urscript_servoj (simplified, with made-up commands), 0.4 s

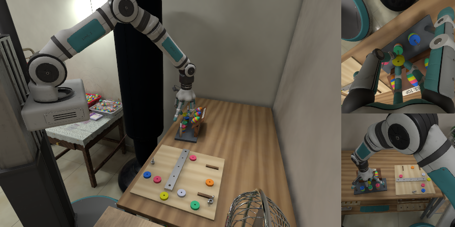R joints -3 50 87 0 43 42, 660 32 108, 0 0 -100, 77 -64 0, 27, tips 0 -20 147, 107 -35 135, 13 18 147, -13 18 147, -105 -34 136. Torso joints 744. Camera 169 -811 612, 38 80 -46, 90 -43 1
servoj([-0.0502, 0.8686, 1.5212, 0.0066, 0.7504, 0.7376])
rq_move(211)
set_thumb([0.000, -0.020, 0.147])
set_index([0.107, -0.035, 0.135])
set_middle([0.013, 0.018, 0.147])
set_ring([-0.013, 0.018, 0.147])
set_little([-0.105, -0.034, 0.136])
set_torso([0.744])

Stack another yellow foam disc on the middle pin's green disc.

servoj([-0.0508, 0.9562, 1.4943, 0.0071, 0.6880, 0.7373])
rq_move(213)
set_thumb([0.000, -0.020, 0.145])
set_index([0.109, -0.035, 0.133])
set_middle([0.013, 0.018, 0.146])
set_ring([-0.013, 0.017, 0.147])
set_little([-0.108, -0.035, 0.134])
